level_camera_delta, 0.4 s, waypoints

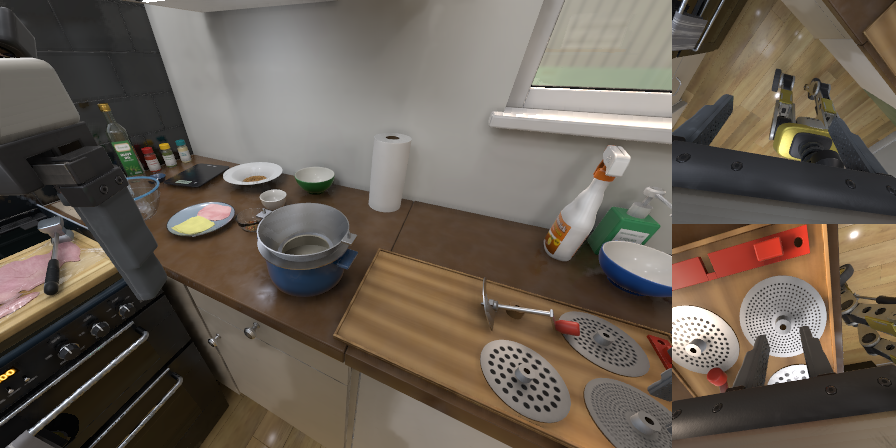R 425 367 123, 0 100 0, -44 0 -90, 36. L -187 122 113, 0 100 0, 100 0 5, 110. Base. Camera 1355, 0 57 82, 100 0 0

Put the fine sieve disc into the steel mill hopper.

R500544501 B500500500
